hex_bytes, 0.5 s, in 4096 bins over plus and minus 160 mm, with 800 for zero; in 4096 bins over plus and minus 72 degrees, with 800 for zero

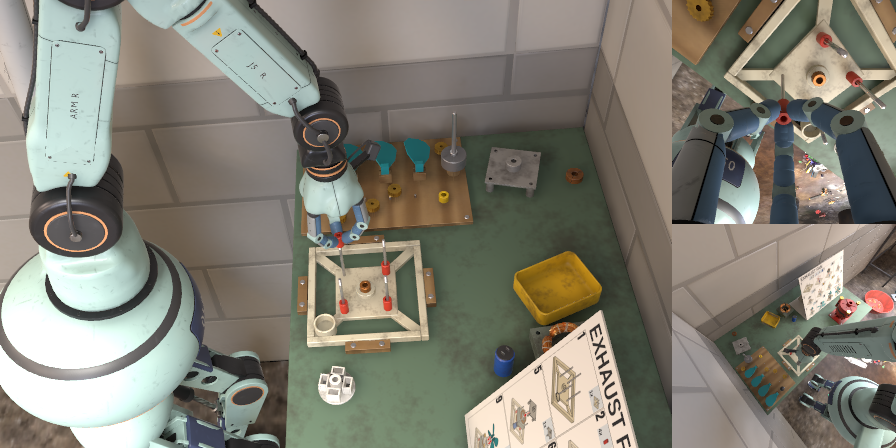R -92 926 751, 1 100 0, 27 -1 -96, 8, tips 0 -12 146, 10 6 146, -11 6 146. Base. Camera 1035, -8 77 64, 99 10 0

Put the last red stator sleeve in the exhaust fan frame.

7F87FDA6A800800800FFF800800800800800800800800800800800800
